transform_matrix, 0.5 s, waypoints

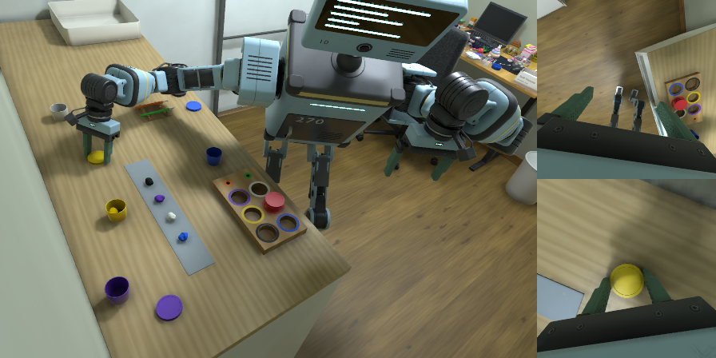R 239 -701 16, 27 -11 -96, -37 -93 0, 56. L 486 112 282, 0 0 -100, 0 -100 0, 110. Base. Camera 1061 -338 791, -70 14 -70, 4 99 16
right matrix: 0.887 -0.373 0.273 0.239 -0.356 -0.928 -0.111 -0.701 0.295 0.001 -0.955 0.016; gripper: 0.056
left matrix: 1.000 0.001 0.000 0.486 0.001 -1.000 -0.003 0.112 0.000 0.003 -1.000 0.282; gripper: 0.110
base: 0.000 0.000 0.000

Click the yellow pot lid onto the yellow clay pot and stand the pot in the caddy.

right matrix: 0.886 -0.373 0.273 0.245 -0.356 -0.928 -0.111 -0.698 0.295 0.001 -0.955 0.044; gripper: 0.044
